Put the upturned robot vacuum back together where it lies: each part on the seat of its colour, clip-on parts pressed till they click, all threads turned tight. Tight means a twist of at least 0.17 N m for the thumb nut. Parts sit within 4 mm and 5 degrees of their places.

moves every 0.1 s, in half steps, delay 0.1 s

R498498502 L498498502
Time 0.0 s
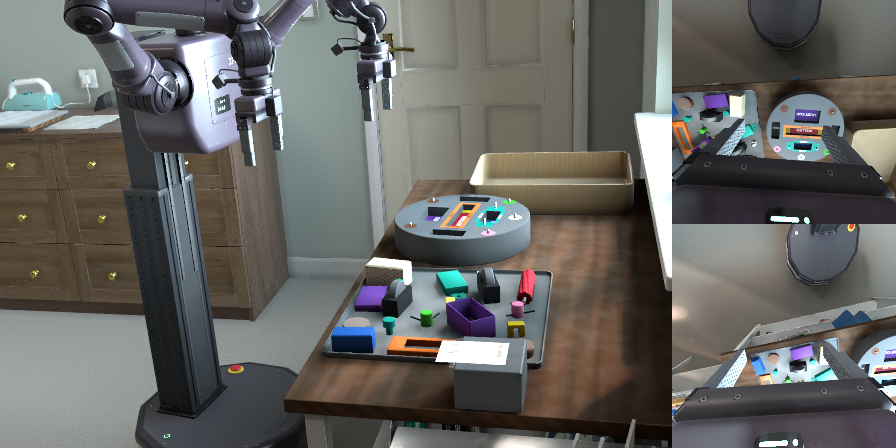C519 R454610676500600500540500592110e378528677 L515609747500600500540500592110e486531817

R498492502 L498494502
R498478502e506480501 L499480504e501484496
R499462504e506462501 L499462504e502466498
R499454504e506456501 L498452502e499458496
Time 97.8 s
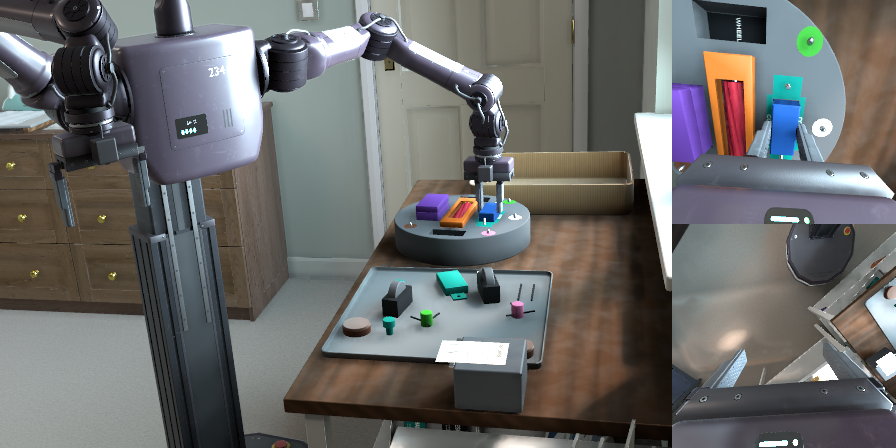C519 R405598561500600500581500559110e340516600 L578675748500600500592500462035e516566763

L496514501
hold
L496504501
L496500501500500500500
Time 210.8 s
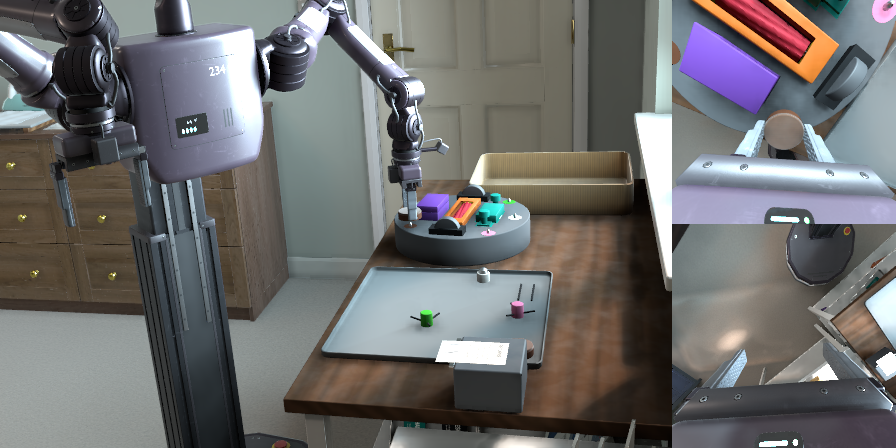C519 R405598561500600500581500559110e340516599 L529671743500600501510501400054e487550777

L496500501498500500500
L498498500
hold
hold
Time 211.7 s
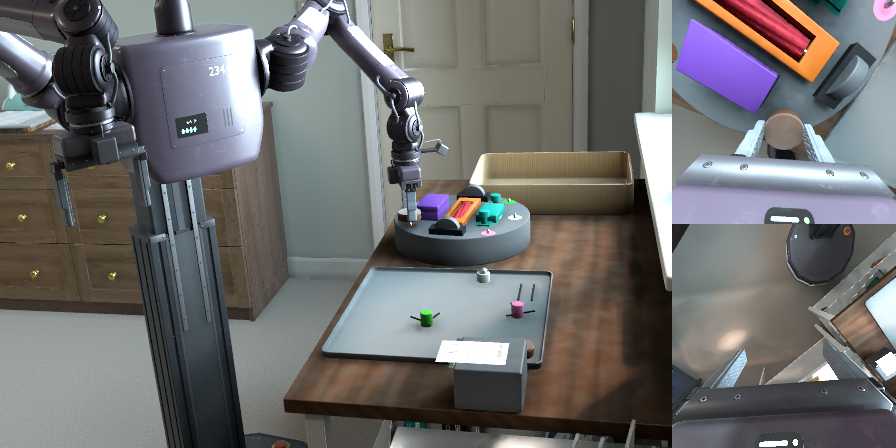C519 R405598561500600500581500559110e340516599 L529671743500600500510500400054e487550777

hold
L500504500
L500510502
L500512502
L498512500
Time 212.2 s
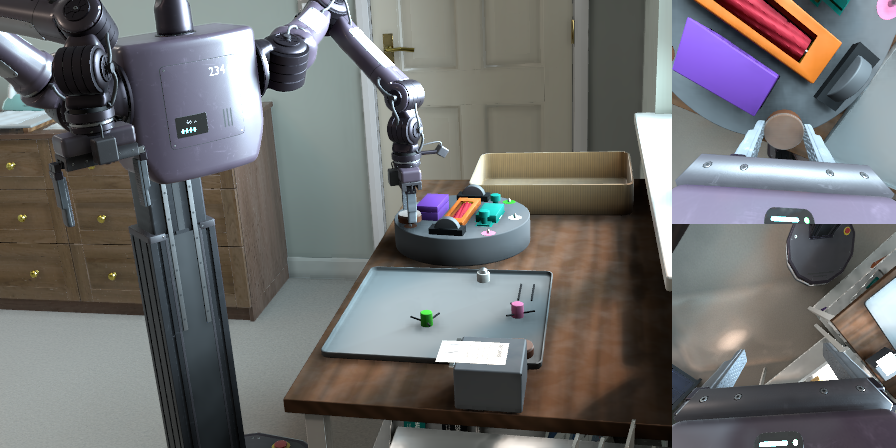C519 R405598561500600500581500559110e340516599 L529673743500600500510500401054e488551777

L498520498
L498526500
L498524500
L498526502
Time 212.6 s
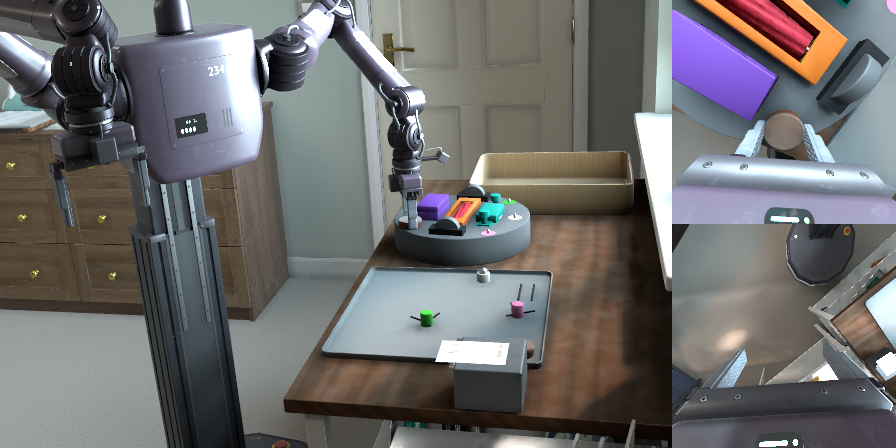C519 R404598561500600500581500559110e340516599 L529676743500600500510500400054e491552776

L498528502
hold
L498520502
L498510502e497508503
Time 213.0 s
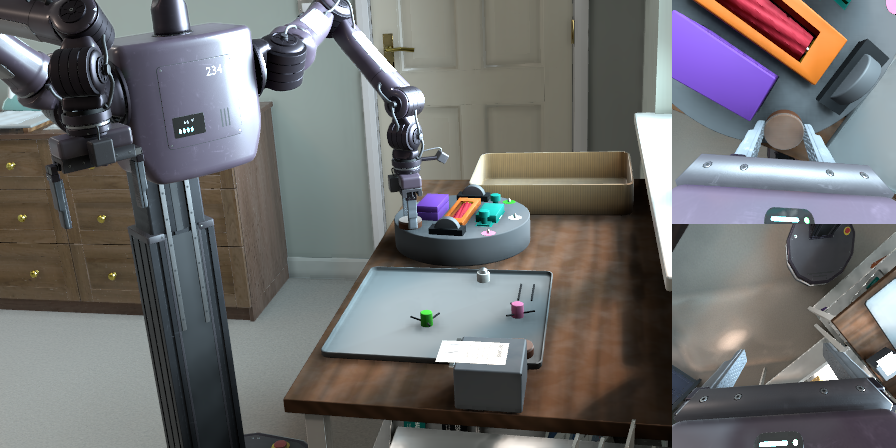C519 R404598561500600500581500559110e340516599 L529676743500600500510500400054e491552776

L498502502
L498494502
L498492502
hold
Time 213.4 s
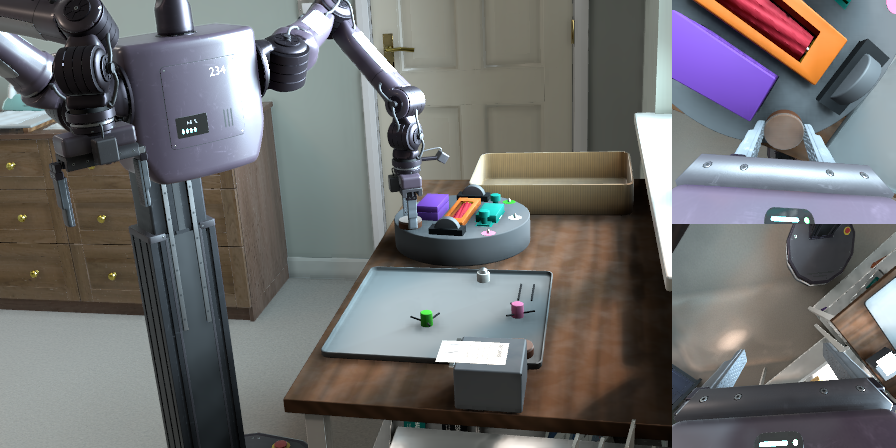C519 R405598561500600500581500559110e340516599 L529676743500600500510500400054e490553777

hold
L498492502500500500511
hold
hold
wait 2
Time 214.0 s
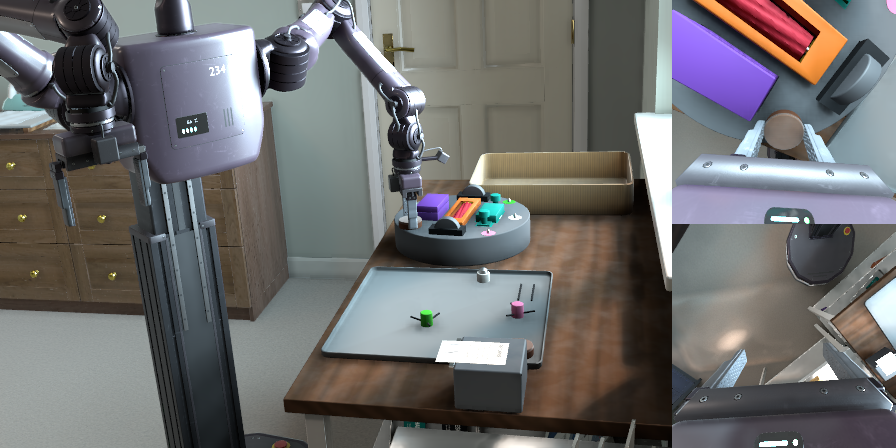C519 R405598561500600500581500559110e340516599 L529676743500600500510500400063e490552777

hold
L496498499
L498490498
L500478498
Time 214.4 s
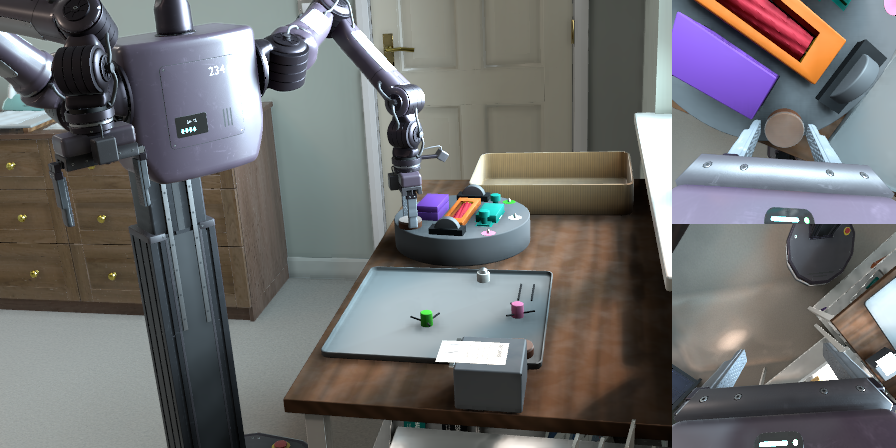C519 R405598561500600500581500559110e340516599 L529675743500600500510500400065e490552777

L502466489
L503462475
L509474449500498500500
L517492427500496500500e550528487
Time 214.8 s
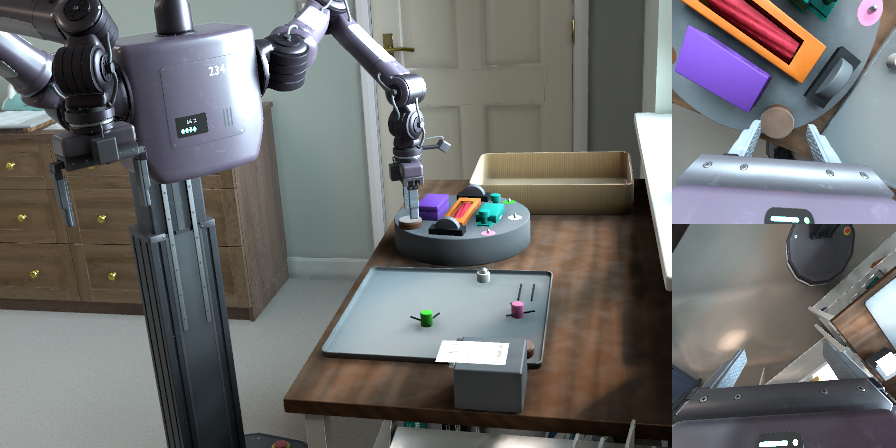C519 R405598561500600500581500559110e340516599 L530668738500600500510500401065e488550777

L524500411500496500500e567538479
L526500402e577538469
L525498398500496500500e583538457
L525498398e583538449
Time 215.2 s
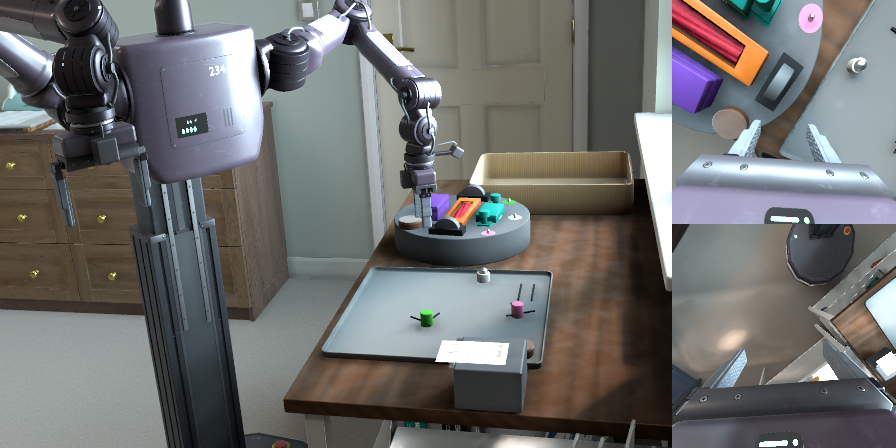C519 R405598561500600500581500559110e340516599 L537668715500600500513500401065e506559770

L523498399500496500500e579538442
L523498399
L525498398500496498500
L525498398
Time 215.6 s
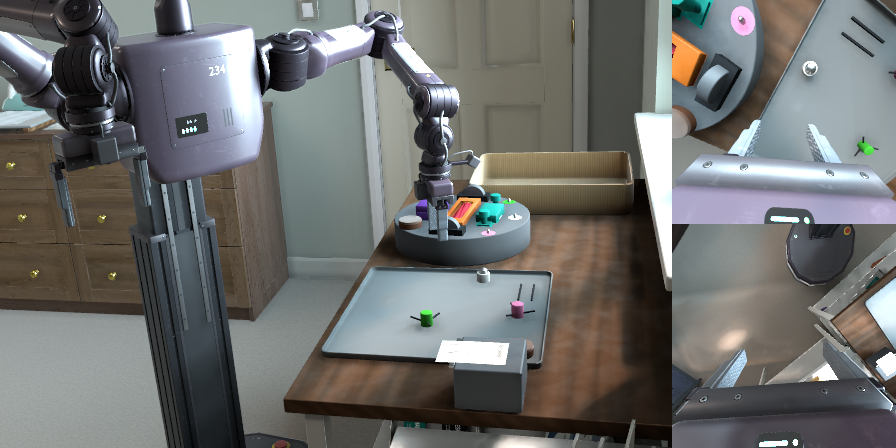C519 R405598561500600500581500559110e340516599 L542668695500600500516500401065e519565760

L525498398500496500500
L525498400500496500500
L524500401500496500500
L524498401
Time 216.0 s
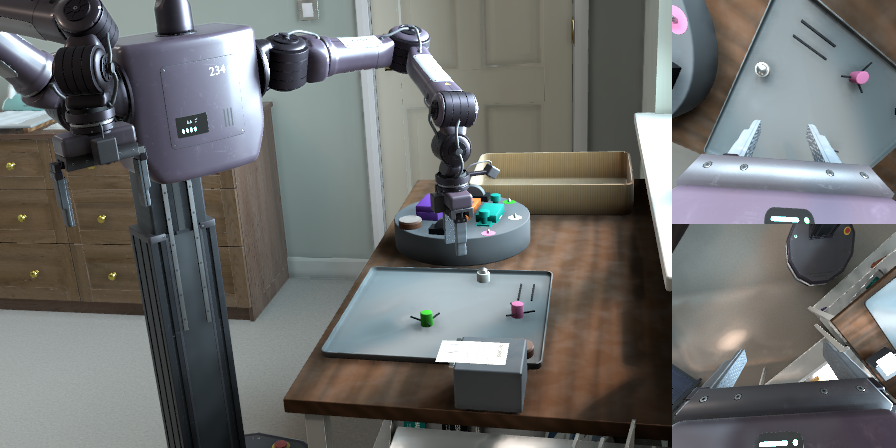C519 R405598561500600500581500559110e340516599 L549668669499600501519501402065e535573736

L525498398498496498500e530514401
L525498398
L525498398500496498500
L524498401
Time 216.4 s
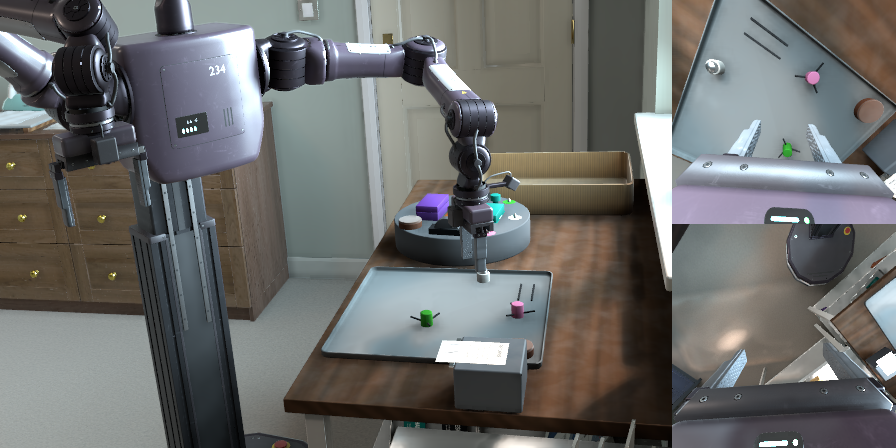C519 R405598561500600500581500559110e340516599 L555668649500600500521500402065e539575720

L524498401500496500500
L525500400
L525508400500496498500
L522520405500496498500e465500377
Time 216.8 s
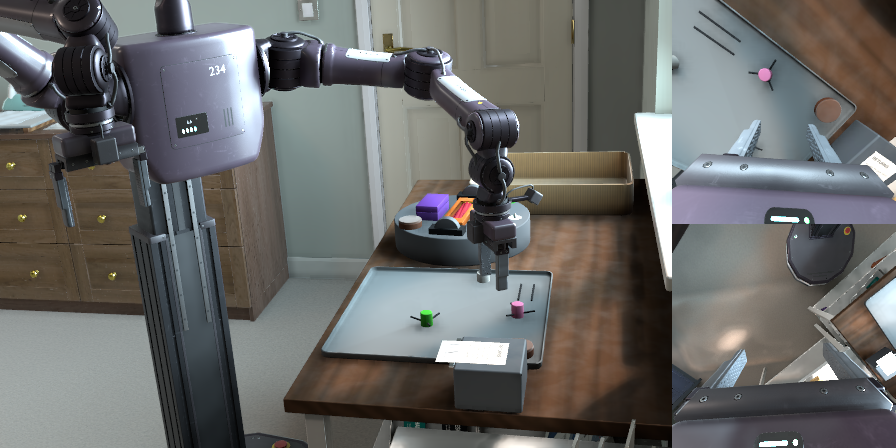C519 R405598561500600500581500559110e340516599 L561668626499600500524500403065e539578696

L518534422e456502383
L518540441500498498500e446516393
L513546456e433528398
L510544471498498498500e432538412
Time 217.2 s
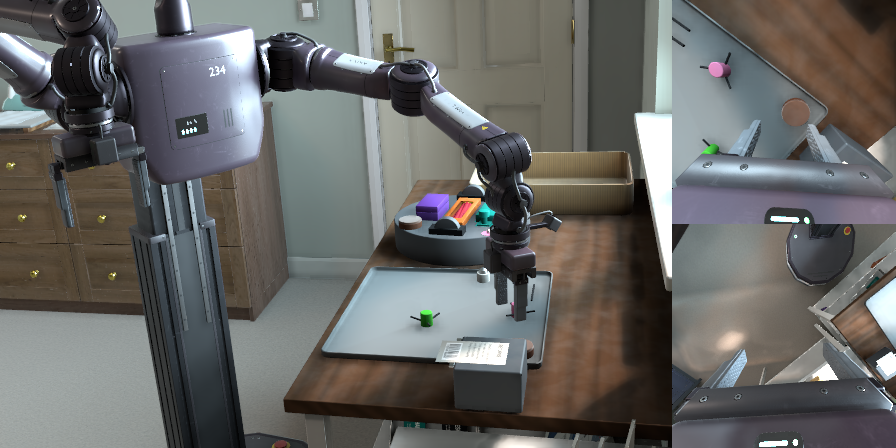C519 R405598561500600500581500559110e339516600 L565677610499600501526501404065e530580671

L507542484498498498500e429546429
L502536491e436546448
L501518494e463528473
L498508502e490510494
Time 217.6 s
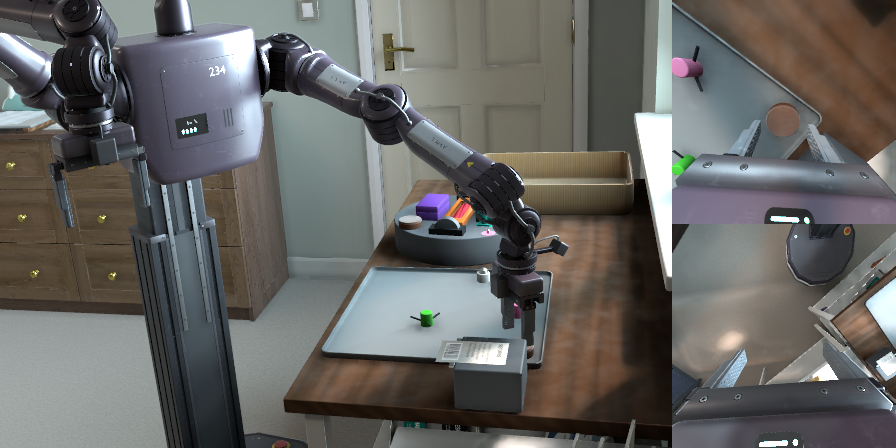C519 R404598561500600500581500559110e339516600 L566685604500600500527500404065e516588655

Le498504500
hold
hold
hold
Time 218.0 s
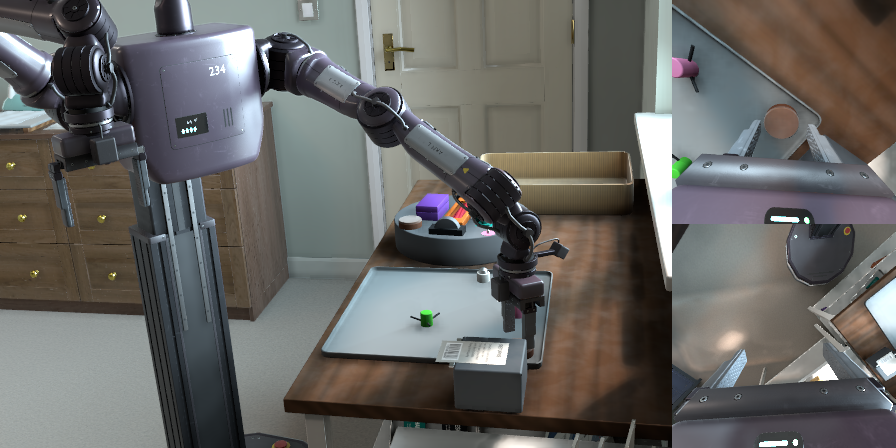C519 R405598561500600500581500559110e339516600 L567686605500600500527500404065e515590655

hold
L497512507
L497526507e494516501
L495528507e497516503
L497518507e494514501
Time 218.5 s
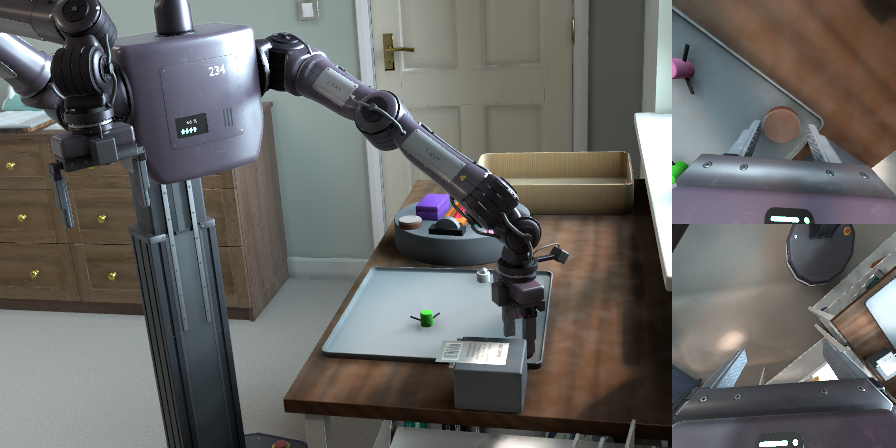C519 R404598561500600500581500559110e339516600 L567690605500600500527500404065e514592655

L495508505
hold
hold
L497498505500500500460
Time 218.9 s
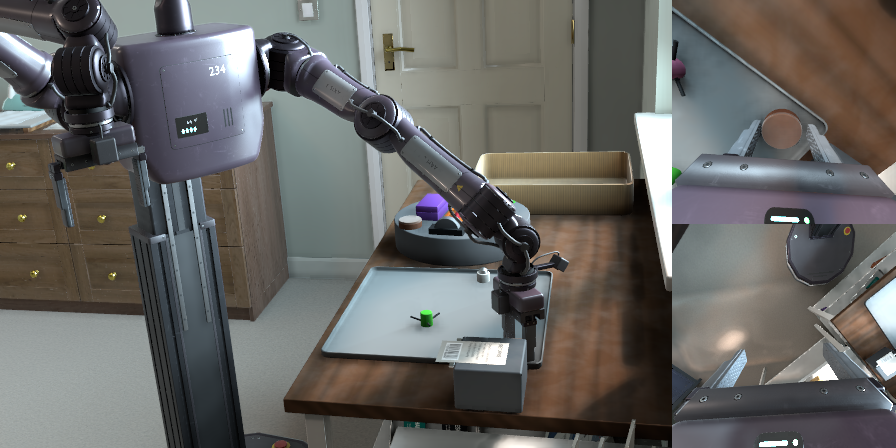C519 R405598561500600500581500559110e339516600 L566693605500600500527500404065e514593655

L497498505500500500460
L497496507500500500460
hold
hold
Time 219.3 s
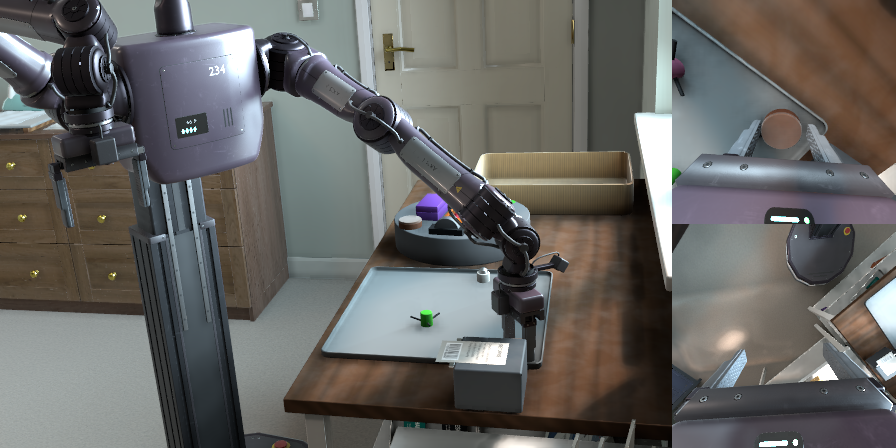C519 R404598561500600500581500559110e339516600 L567693605500600500527500404065e513593655

L495496505498500500460
L495496505498500500490
L497488505500500498490
L497476505500500498490
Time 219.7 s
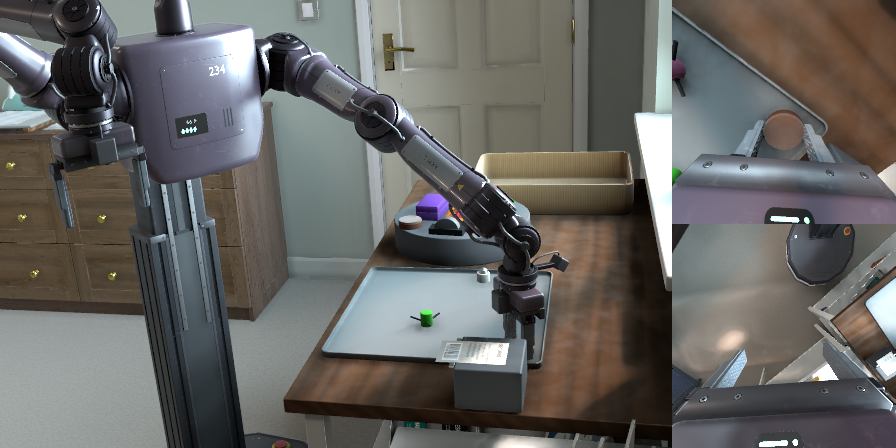C519 R405598561500600500581500559110e339516600 L567692605500600500527500404055e514592655

L497448507500500500500
L496424509
L493408516
L492406530
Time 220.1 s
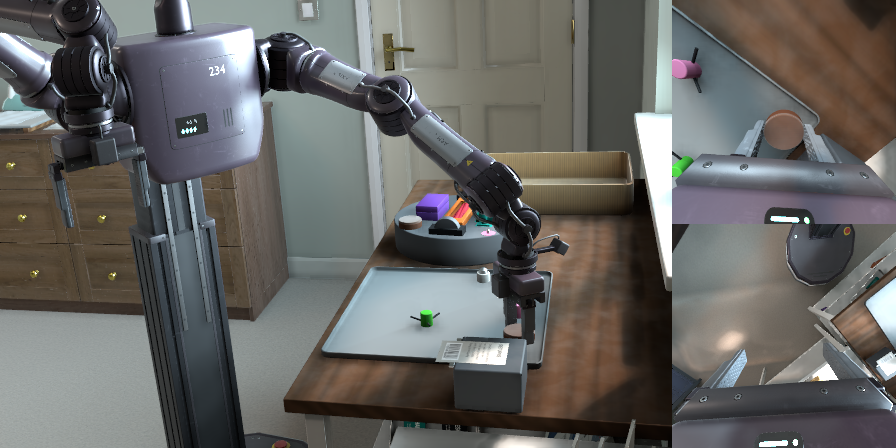C519 R404598561500600500581500559110e339516600 L567682605501600500527500404055e521583659

L491412553500498502500
L490428576500496502500
L488456595500496502500
L486482605500496502500
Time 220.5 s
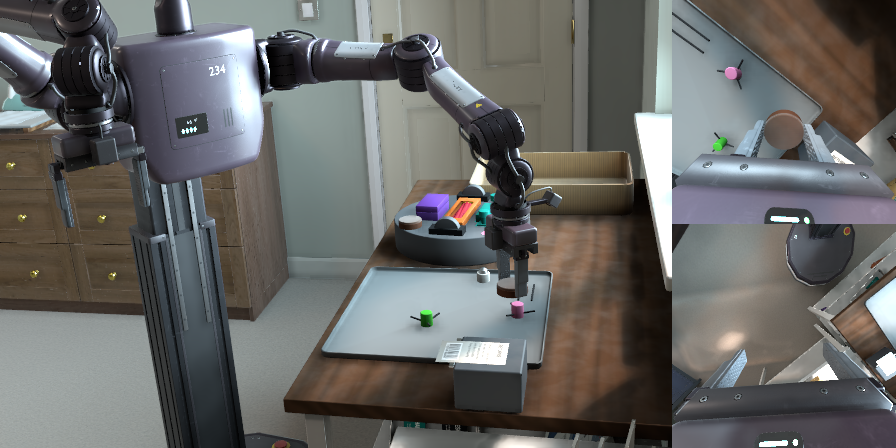C519 R405598561500600500581500559110e339516600 L566663615501600499529499404055e535567679

L486496607500496502500
L487500609500496502500e511494600
L487500609502496500500e506492601
L487498609502496500500
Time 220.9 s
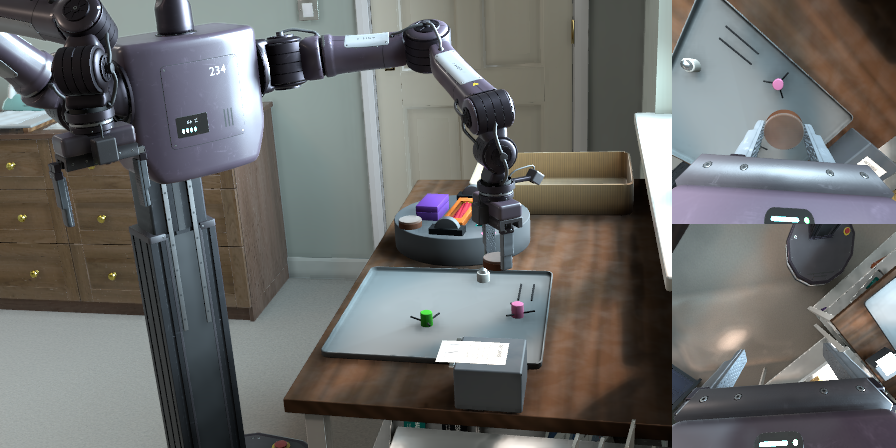C519 R405598561500600500581500559110e339516600 L563661639500600499532499405055e541565705

L486498607500496502500
L487500609500496502500
L489500609500494500500
L488500607
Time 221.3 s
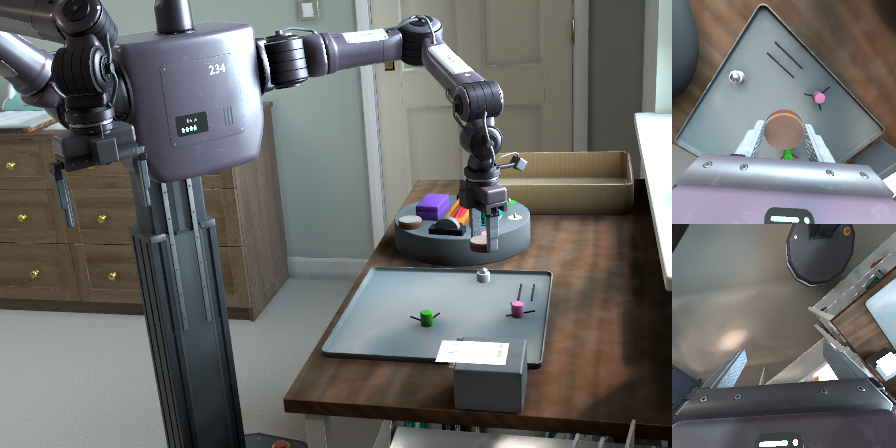C519 R405598561500600500581500559110e339515599 L560661663500600500535500406055e538566728

L486498607500496500500
L486498607500494500500
L486498607e442526580
L486500607502496500500e440518574
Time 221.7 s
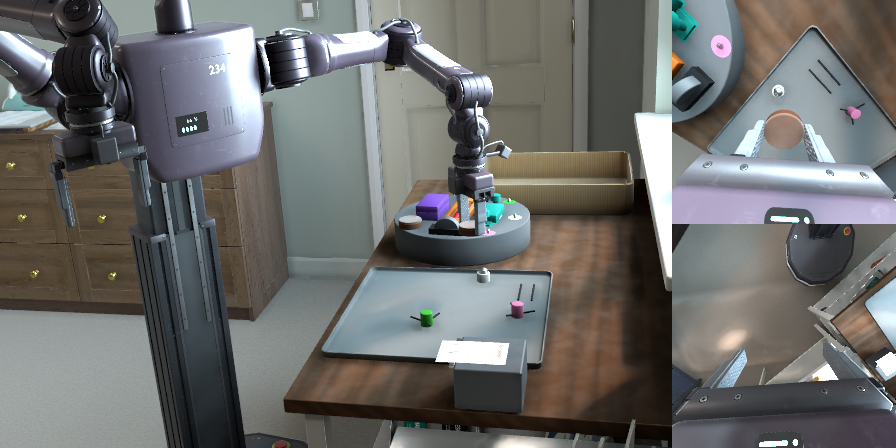C519 R405598561500600500581500559110e340516599 L557661690500600499539499408055e523571755

L486500607500494500500e440500564
L487498609500494500500e439480558
Re503500497 L488498607500496500500e439470550
L488498607502496500500e443462539
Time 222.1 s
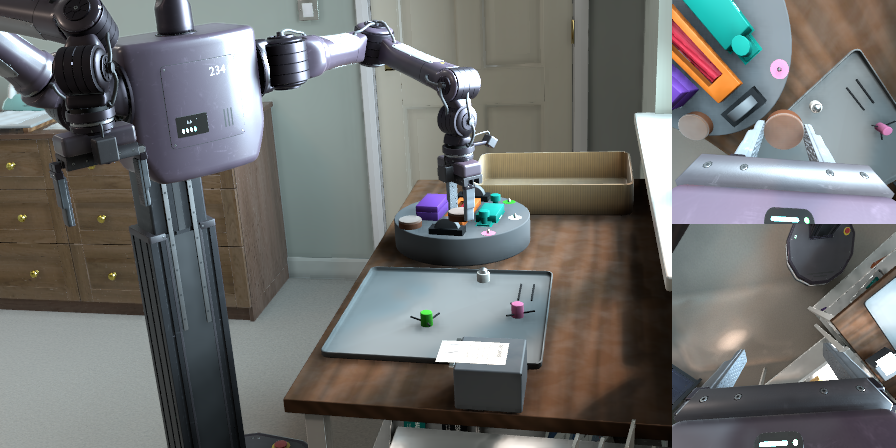C519 R405598562500600500581500559110e340516599 L555662711500600499542500409055e512570766

L488498607502496500500e442462535
L488496607500496500500
L486498607500494500500
L486498607
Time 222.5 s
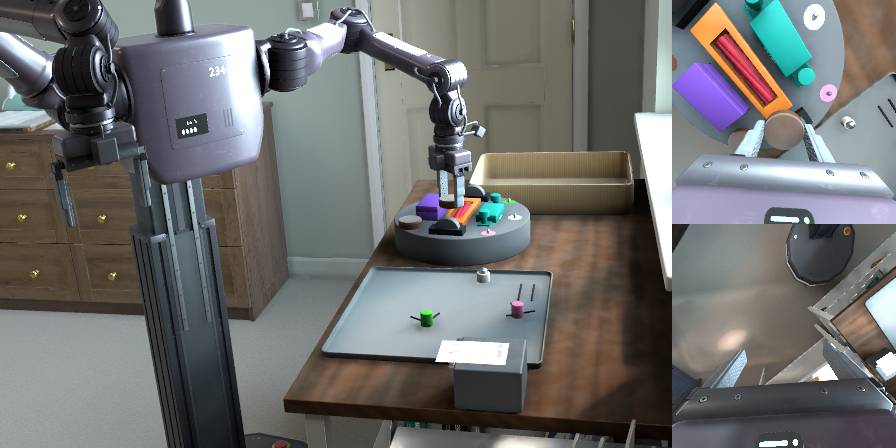C519 R405598561500600500581500559110e340516599 L552661738500600500545500411055e495561776

L486498607500496500500e449488519
L486500607500494500500
L488500607
L488500607502496500500
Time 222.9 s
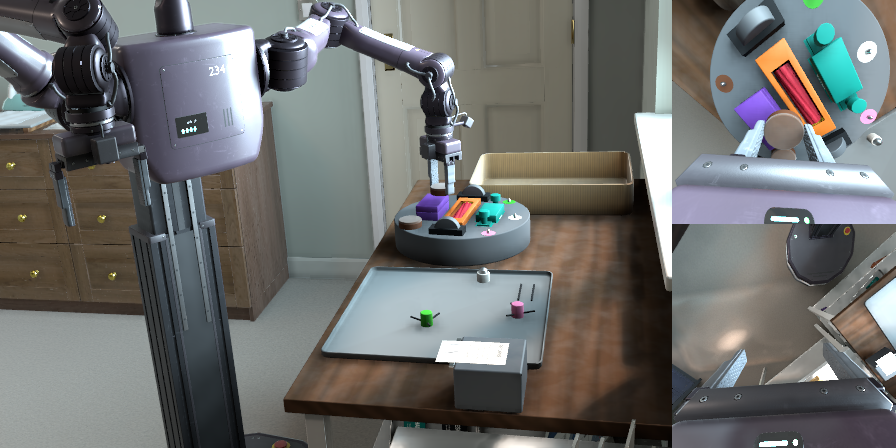C519 R405598561500600500581500559110e340516599 L550661759500600500548500412055e487558779

L489506601502494498500e482496504
L488514586e487508505
L491522563500498500500
L494530538500498500500
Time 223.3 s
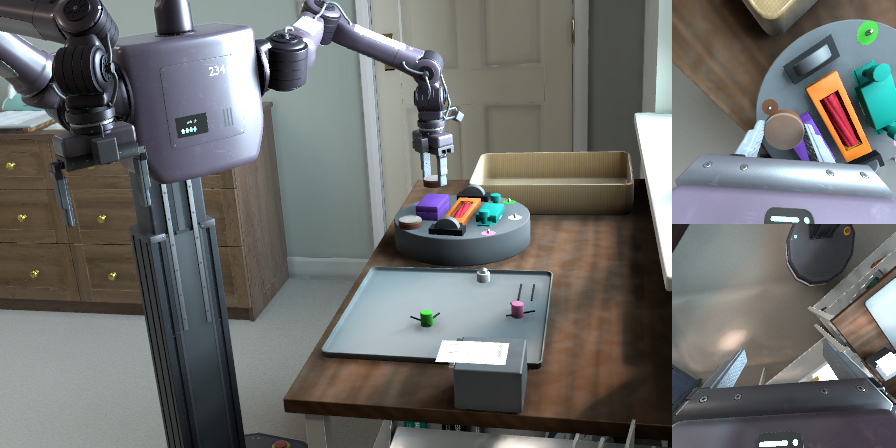C519 R405598561500600500581500559110e340516599 L548663781500600500551500414055e483557780

L498530517
L497524505
L498516500
L496508501
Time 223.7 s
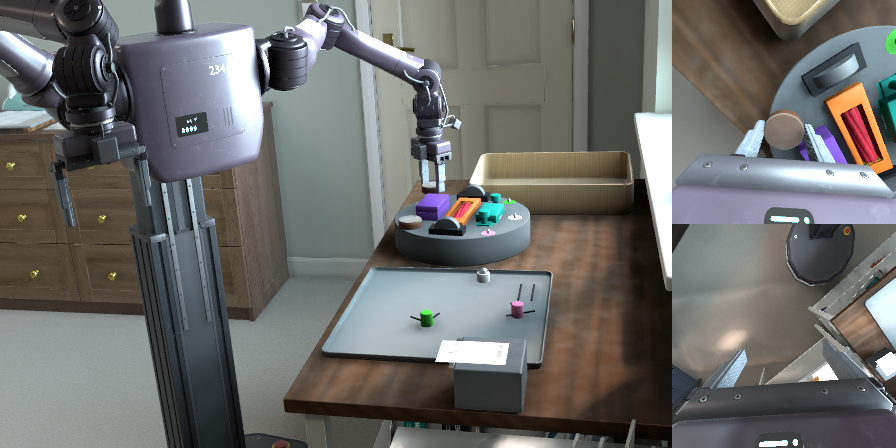C519 R405598561500600500581500559110e340516599 L547670787500600500552500414055e485560779

hold
hold
hold
L500504500
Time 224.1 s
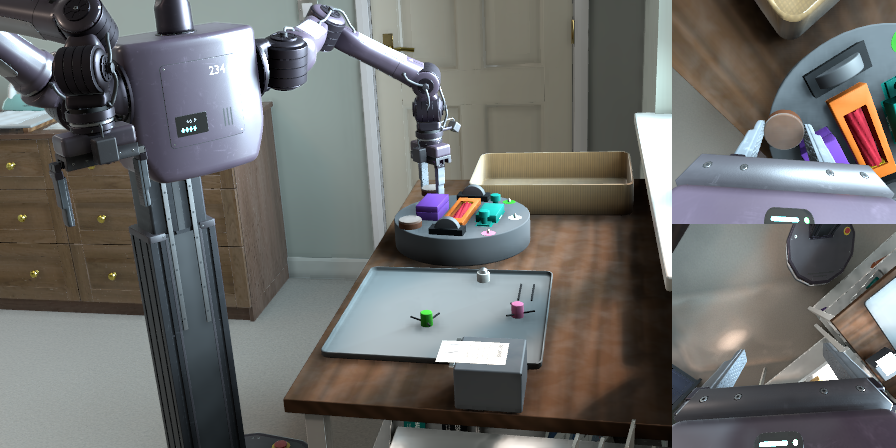C519 R405598561500600500581500559110e340516599 L547671787500600500552500414055e485560779

L500510500
L498512500
L498512500
L496518501
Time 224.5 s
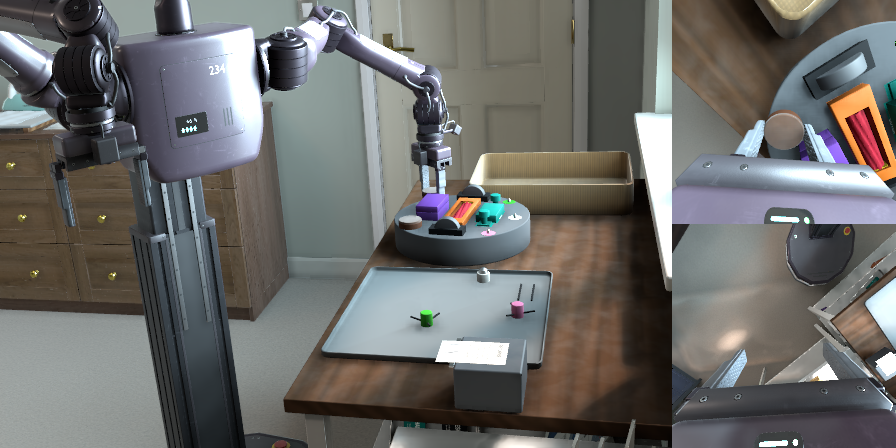C519 R405598561500600500581500559110e340516599 L547674787500600500552500414055e487562779

L496524501
L498528500
L498532502
L498534502
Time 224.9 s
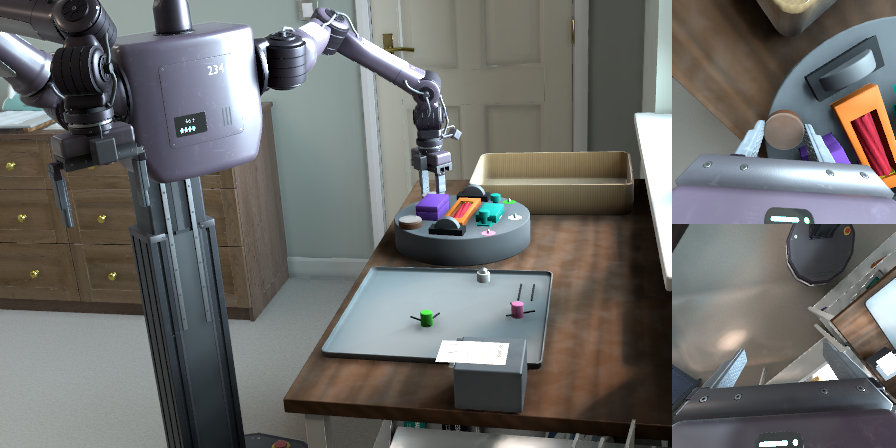C519 R404598561500600500581500559110e340515599 L547676787500600501552500414055e488563779

L498532502
L498520502
L498508502
L498498502e494504501
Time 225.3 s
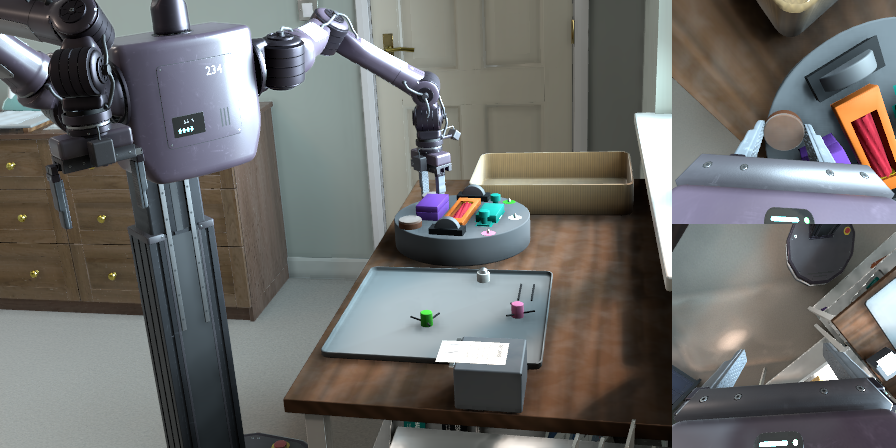C519 R404598561500600500581500559110e340516599 L547677786501600500552500414055e488563779

L498490502
hold
L498488502
hold
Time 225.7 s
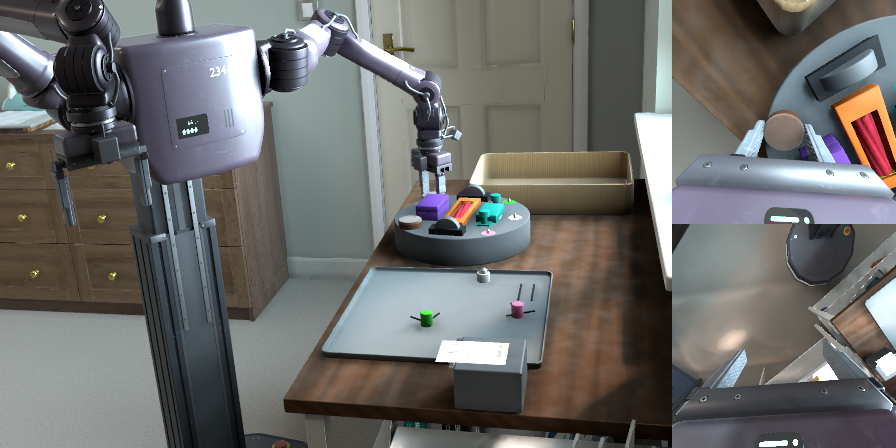C519 R405598562500600500581500559110e340516599 L547677786500600500552500414055e487563779

hold
L498488502500500500510
hold
hold
hold
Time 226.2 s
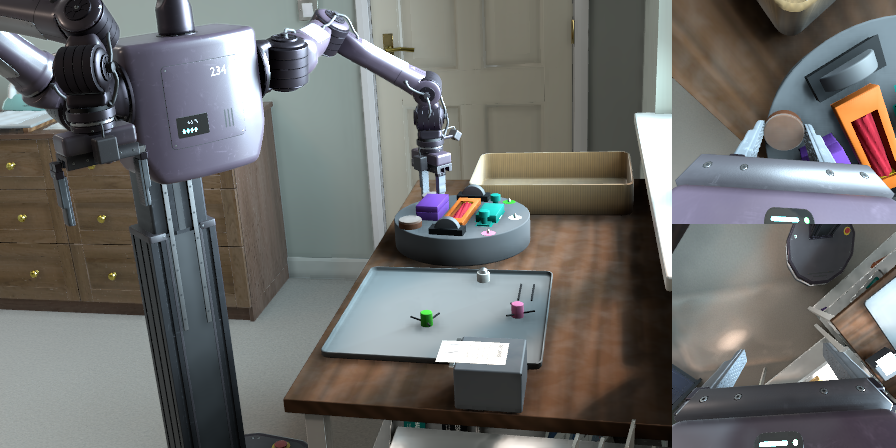C519 R405598561500600500581500559110e340516599 L547676787500600500552500414065e487563779

hold
L500492500
L500480498
L500458490
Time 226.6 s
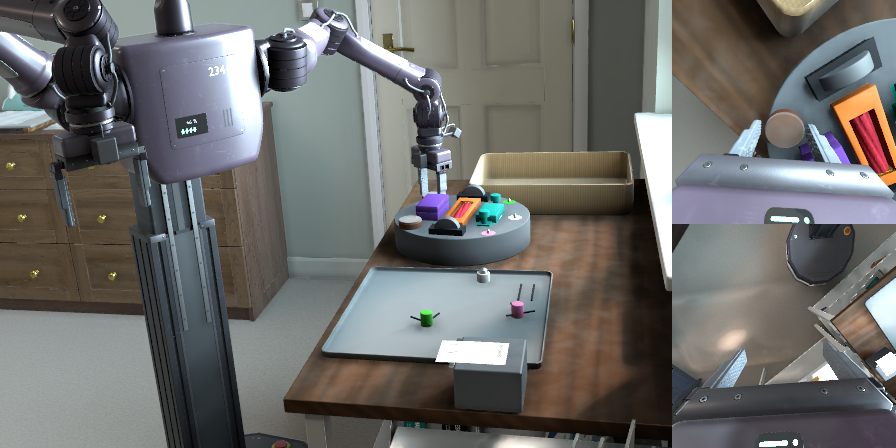C519 R405598562500600500581500559110e340516599 L547674787500600500552500414065e486562779

L501442475500500500475
L504450452
L508466433
L512484415e514504497
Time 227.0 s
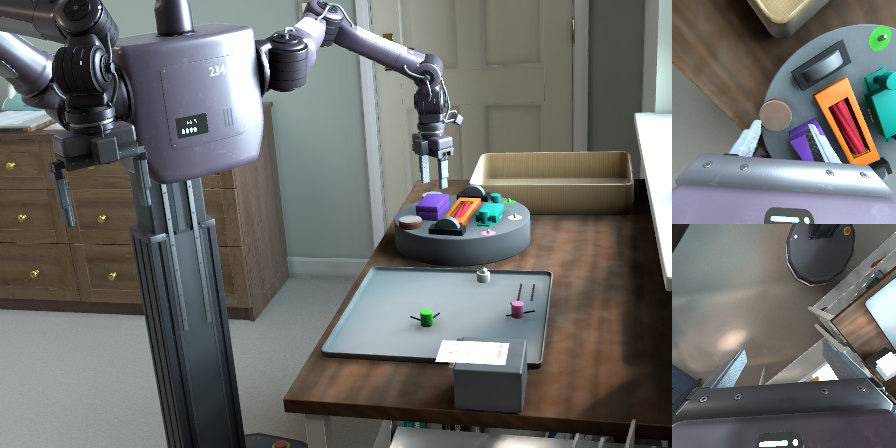C519 R405598561500600500581500559110e340516599 L548664781500600500552500414065e484557779

L516496404e520516498
L517500400e529518494
L513498401e538512488
L511498401e544514484
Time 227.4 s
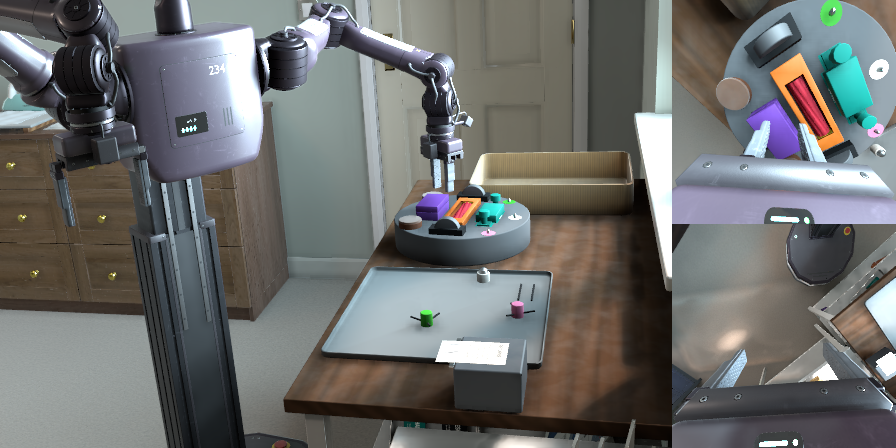C519 R405598561500600500581500559110e340516599 L552663760500600500552500414040e489560778

L513498401e549516481
L515498401e554516476
L515498401e557516471
L515500401e562514464
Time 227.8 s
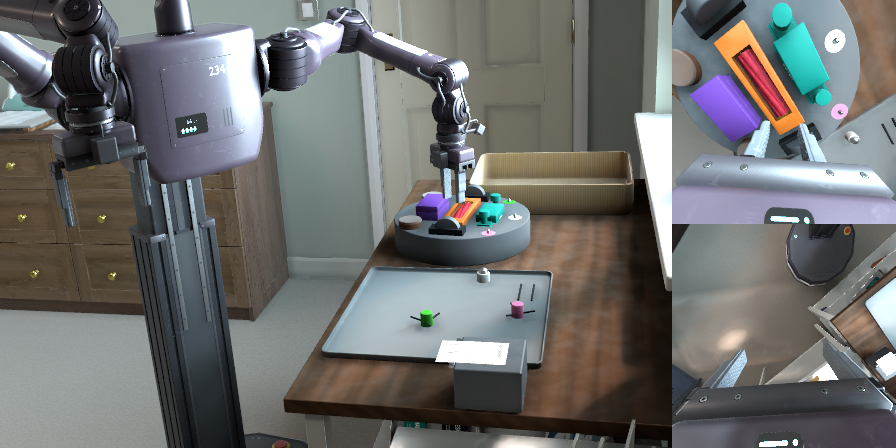C519 R405598561500600500581500559110e340516599 L556663738500600500552500414040e500563774

L515498401e563514460
L513500401e562518456
L513504401
L514516403
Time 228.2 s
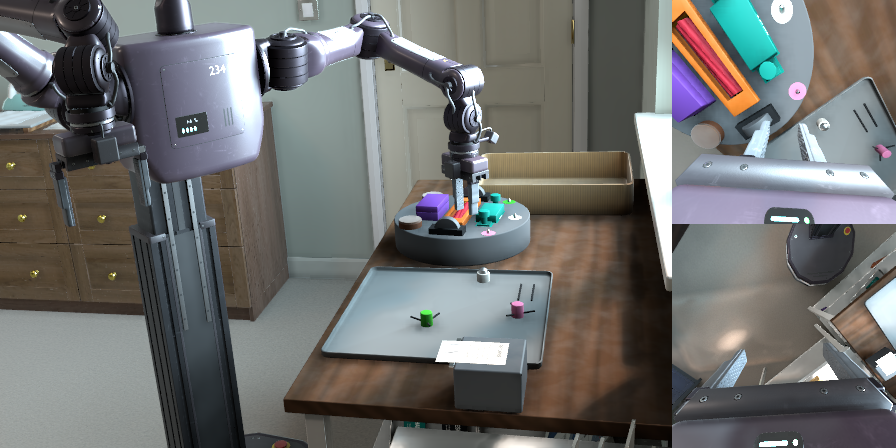C519 R405598561500600500581500559110e340516599 L560663713500600500552500414040e517567762

L513532409
L510552424
L508564443
L503562469
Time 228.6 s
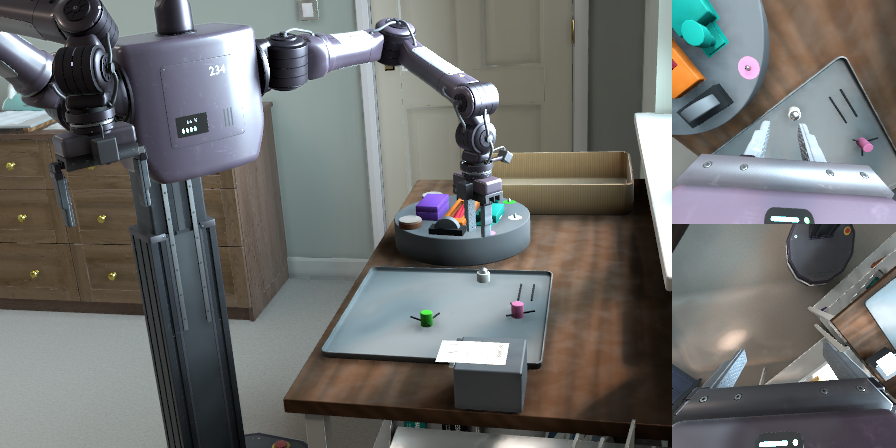C519 R405598561500600500581500559110e340516599 L563670695499600500552500414040e527569751

L499552488
L497534497
L498514498
L498504500
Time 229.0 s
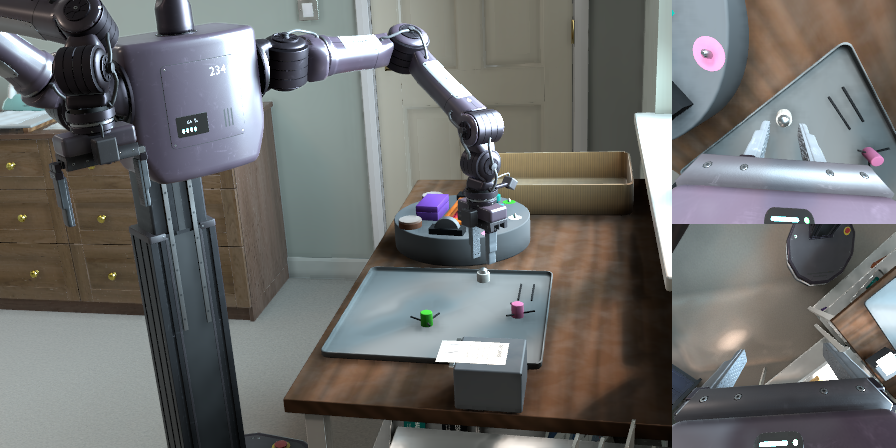C519 R405598561500600500581500559110e340516599 L564682690499600500552500414040e531572743

hold
hold
hold
L498508502
